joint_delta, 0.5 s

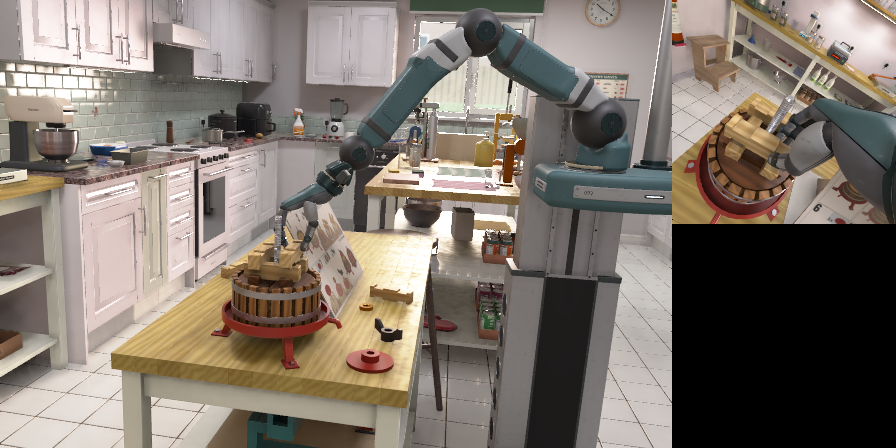R joints 76 53 90 -2 23, 250 -640 213, 25 -2 -97, -7 -100 0, 18, tips 15 29 124, 22 62 125, 4 63 125. Torso joints 811. Base. Camera 1488 -400 531, -97 -12 -21, -13 99 4

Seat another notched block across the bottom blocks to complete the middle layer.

R500517493490500485t503523492i499486495m500492497 B500500500
